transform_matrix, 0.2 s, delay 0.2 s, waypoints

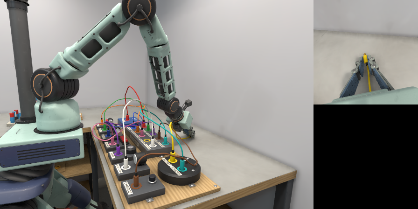R 596 48 10, 66 40 -64, 52 -85 1, 14. Base. Camera 86 -690 309, 40 90 -17, 92 -40 1
matrix: 0.545 0.519 0.659 0.596 0.335 -0.855 0.396 0.048 0.769 0.005 -0.639 0.010; gripper: 0.014
base: 0.000 0.000 0.000

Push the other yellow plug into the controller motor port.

matrix: 0.548 0.526 0.650 0.594 0.337 -0.851 0.404 0.049 0.765 -0.003 -0.643 0.021; gripper: 0.000
base: 0.000 0.000 0.001
